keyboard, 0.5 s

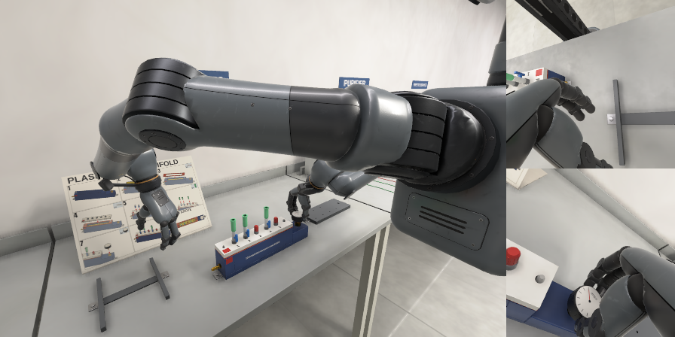R 154 403 722, 1 100 0, -43 1 90, 38, tips 15 20 123, 26 75 124, 6 73 124, -13 42 56. L -282 357 544, -38 90 22, -84 -44 31, 72, tips 17 -2 124, 28 -91 125, 6 -91 125, -13 -41 67. Base. Camera 491, -1 30 95, 100 2 0

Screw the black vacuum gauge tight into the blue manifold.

R> e12 x15 thumb 1 0 0 ring 0 1 -1
